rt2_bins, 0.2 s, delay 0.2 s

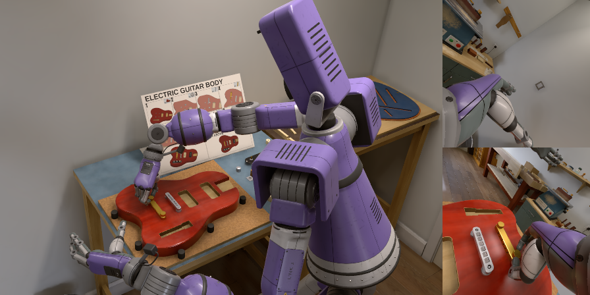R 548 54 68, 0 0 -100, -13 99 0, 8, tips 17 30 106, 18 63 108, 6 43 74, -10 40 66. L 431 432 309, 72 -70 0, -69 -71 12, 96, tips 15 12 123, 21 -106 124, 4 -106 125, -13 -107 122. Base. Camera -185 1080 1181, 35 -74 -58, -89 -46 5

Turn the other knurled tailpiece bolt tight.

0 128 127 128 127 128 99 239 128 129 127 129 128 127 128 128 128 128 128 128 128 128 128 128 128 128 0 128 128 128 128 128 128 128 128 128 128 128 128 128 128 128
